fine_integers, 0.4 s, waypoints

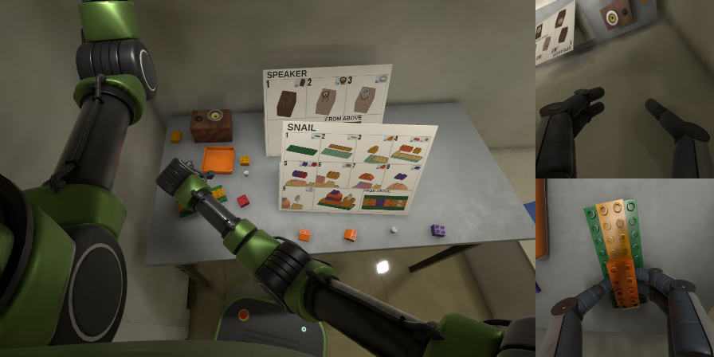R 425 326 792, -4 -3 -100, -86 -51 5, 25, tips 0 -22 145, 12 19 145, -12 21 146. L 736 458 1337, 46 -14 -88, 17 98 -7, 56, tips 0 37 146, 12 -36 147, -12 -36 147. Base. Head 12 59. Camera 100 17 1560, 50 10 -86, 21 -98 0
42472,32627,79199,26893,-15368,-332,2497,0,-2181,14453,1152,1929,14522,-1151,2124,14577,73606,45848,133690,2066,26452,-1496,5574,0,3705,14554,1151,-3588,14689,-1152,-3571,14682,0,0,0,2078,10301

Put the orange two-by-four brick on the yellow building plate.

42379,32598,77706,26879,-15355,-329,1030,0,814,13098,1152,-734,13189,-1151,-673,13344,73614,45855,133671,2064,26456,-1503,5569,0,3669,14615,1151,-3644,14691,-1151,-3624,14686,-15,8,2,2068,10301
